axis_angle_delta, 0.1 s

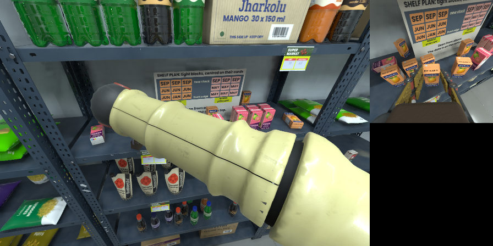R 546 176 108, 74 -31 -59, -38 -92 0, 45. Base. Head -10 32. Camera 62 178 397, 83 -15 -53, -17 -98 0

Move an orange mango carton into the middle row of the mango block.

position: 0.3 1.7 0.0; rotation: 0.06 0.00 1.00 8.0; gripper: 3.6
base: 0.0 0.0 0.0
head: -0.1 0.1
